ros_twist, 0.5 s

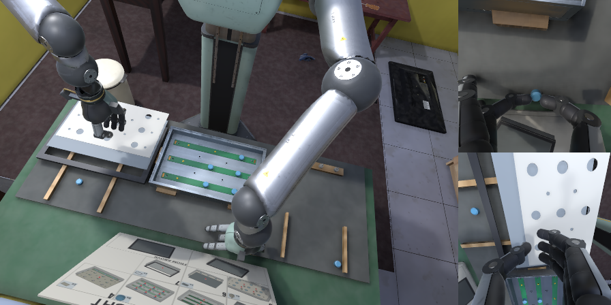R 450 -242 947, 1 0 -100, -100 0 -1, 10, tips 0 -15 145, 23 13 146, 0 13 146, -23 13 146. L 664 196 855, 0 1 -100, 0 100 1, 12, tips 0 17 129, 23 -94 136, 0 -12 131, -23 -90 139. Base. Camera 791 114 1608, -48 -1 -88, -21 97 11

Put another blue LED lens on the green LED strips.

right_twist: {linear: {x: 0.000, y: 0.000, z: 0.000}, angular: {x: 0.00, y: 0.00, z: 0.00}}
right_gripper: {position: 0.010}
right_thumb: {thumb_x: 0.000, thumb_y: 0.000, thumb_z: 0.000}
right_index: {index_x: 0.000, index_y: 0.000, index_z: 0.000}
right_middle: {middle_x: 0.000, middle_y: 0.000, middle_z: 0.000}
right_ring: {ring_x: 0.000, ring_y: 0.000, ring_z: 0.000}
left_twist: {linear: {x: -0.060, y: -0.030, z: 0.124}, angular: {x: -0.02, y: 0.00, z: 0.02}}
left_gripper: {position: 0.000}
left_thumb: {thumb_x: 0.000, thumb_y: 0.000, thumb_z: 0.000}
left_index: {index_x: 0.000, index_y: 0.017, index_z: 0.009}
left_middle: {middle_x: 0.000, middle_y: 0.000, middle_z: 0.000}
left_ring: {ring_x: 0.000, ring_y: 0.003, ring_z: 0.002}
cmd_vel: {linear: {x: 0.000, y: 0.000}, angular: {z: 0.000}}
